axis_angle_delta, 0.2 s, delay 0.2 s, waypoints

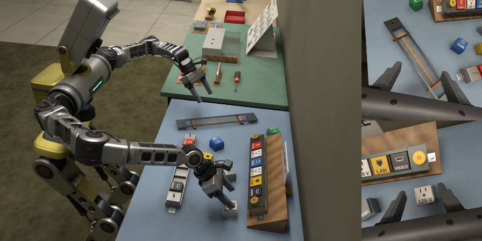R 682 -258 896, 64 9 -77, 13 -99 0, 64. L 492 251 946, 60 -23 -76, -35 -94 0, 79. Base. Camera 704 -1039 1747, -19 79 -58, 97 25 1

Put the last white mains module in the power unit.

right position: 0.1 0.0 -0.1; rotation: 0.03 -0.23 0.97 1.6
left position: 0.0 0.0 0.1; rotation: -0.59 -0.20 0.78 0.1
base: 0.0 0.0 0.0
